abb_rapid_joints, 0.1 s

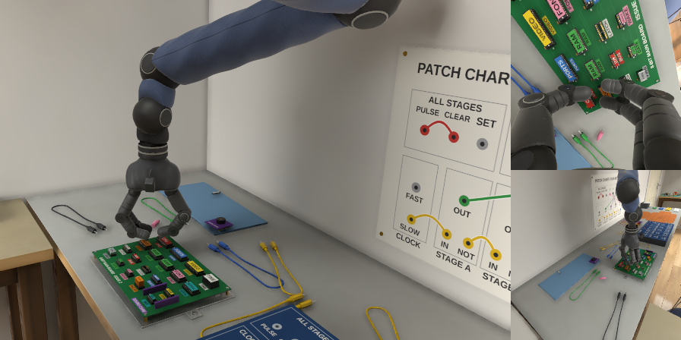R joints 81 49 -111 121 -69 -19 56, 551 -248 52, -1 0 -100, -25 97 0, 13, tips 0 -18 158, 15 17 160, -15 17 160. Torso joints 839. Camera -346 -635 507, 94 18 -30, 20 -98 4
MoveAbsJ [80.5,48.7,-110.9,121.4,-68.8,-19.4,55.8], vmax, fine, tool0;
g_MoveTo 12.8;
Set_thumb [0.0,-18.5,158.5];
Set_index [15.2,16.9,160.0];
Set_middle [-15.2,16.8,160.1];
Set_torso [839.1];

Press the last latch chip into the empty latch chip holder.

MoveAbsJ [81.2,46.9,-109.2,114.3,-69.0,-16.3,60.2], vmax, fine, tool0;
g_MoveTo 13.1;
Set_thumb [0.0,-18.4,158.5];
Set_index [15.2,16.5,160.3];
Set_middle [-15.2,16.9,160.0];
Set_torso [840.4];
